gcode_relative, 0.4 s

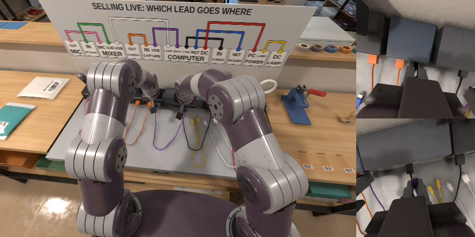R 538 32 63, 34 1 -94, 1 -100 0, 16. L 577 182 38, 34 0 -94, 1 -100 0, 12. Base. Camera 18 9 649, 61 7 -79, 11 -99 0

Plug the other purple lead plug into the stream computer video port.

T1 G91 G1 X-0.3 Y0.0 Z0.3 A0.0 B0.0 C0.0 S0.0
T2 G91 G1 X-0.8 Y0.2 Z0.1 A0.0 B0.0 C0.0 S25.6
